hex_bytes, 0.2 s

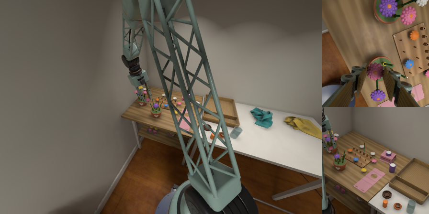R -118 536 753, 23 97 8, 75 -22 62, 42. Base. Head -28 40. Camera 740, 0 64 77, 100 0 0

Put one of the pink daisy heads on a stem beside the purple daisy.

7EB801806800800800C4B800800800800800
